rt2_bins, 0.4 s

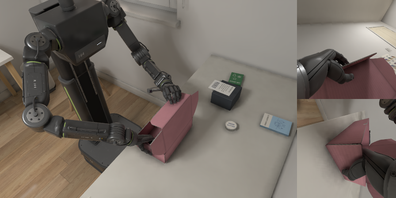R 593 -169 822, 59 -9 -80, 6 100 -7, 4, tips 11 32 103, 20 48 104, 3 49 104, -10 49 101, -23 48 92. L 602 -19 1002, 70 -65 -30, -27 14 -95, 30, tips 13 -20 104, 17 -61 106, 3 -64 105, -10 -65 101, -22 -63 91. Base. Camera 954 -533 1665, -48 52 -71, 79 61 -9

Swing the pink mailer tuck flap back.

0 128 128 128 128 128 128 255 128 128 128 128 128 128 128 128 128 128 128 128 128 128 128 130 129 114 134 140 128 100 128 135 128 128 120 128 128 121 128 128 121 128 127 120 128 128 128 128
